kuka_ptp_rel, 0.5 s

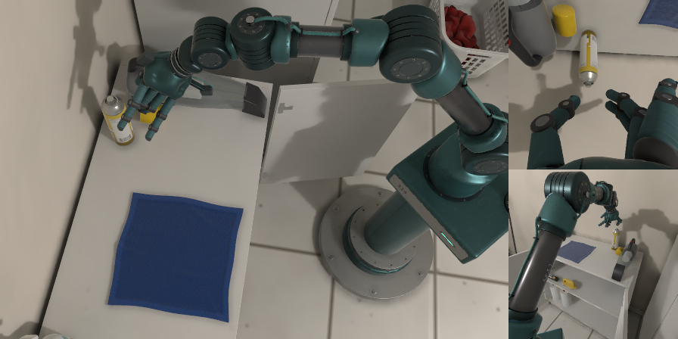R joints 41 38 66 -2 35 -91, 649 -541 1075, 50 -41 -76, 63 78 0, 40, tips 0 -31 145, 35 99 132, 12 28 147, -12 28 147, -35 103 129. Camera 856 37 2024, -29 -27 -92, -80 60 7

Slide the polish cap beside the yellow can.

PTP_REL {A1 -0.36, A2 1.71, A3 4.03, A4 2.41, A5 -5.16, A6 -1.66}
GRIP(65.7)
SET_thumb({thumb_x 0.0, thumb_y -13.8, thumb_z 0.0})
SET_middle({middle_x 0.0, middle_y 14.2, middle_z 0.0})
SET_ring({ring_x 0.0, ring_y 14.1, ring_z 0.0})
